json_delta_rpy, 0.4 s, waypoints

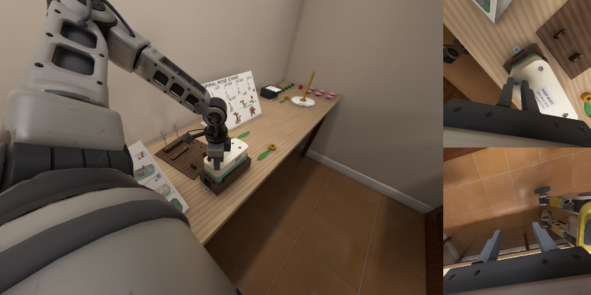R 328 -201 345, 0 0 -100, -100 0 0, 60. L 338 321 149, 0 0 -100, 73 69 0, 16. Base. Head 45 42. Camera 99 59 550, 52 53 -67, 71 -71 0

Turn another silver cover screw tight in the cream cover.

{"right": {"position": {"x": -0.7, "y": -0.7, "z": 0.0}, "rotation": {"roll": 0.0, "pitch": 0.1, "yaw": -0.2}}, "left": {"position": {"x": -0.2, "y": 0.1, "z": 0.6}, "rotation": {"roll": 0.0, "pitch": 0.1, "yaw": 51.9}}, "base": {"forward": 0.7, "left": 0.0, "turn_left": 0.0}, "head": {"pan": -0.1, "tilt": 0.0}}
